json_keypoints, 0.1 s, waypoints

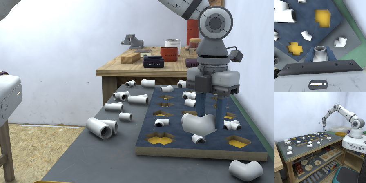R 676 -258 114, 0 1 -100, 56 -83 -1, 40. Base. Camera 404 -880 349, 16 96 -24, 99 -16 -1
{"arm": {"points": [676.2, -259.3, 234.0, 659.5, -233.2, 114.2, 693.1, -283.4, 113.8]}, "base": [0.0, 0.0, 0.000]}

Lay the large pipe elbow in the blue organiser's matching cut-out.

{"arm": {"points": [693.0, -246.3, 233.5, 672.8, -230.2, 113.6, 713.6, -260.8, 113.4]}, "base": [0.1, 0.0, 0.000]}
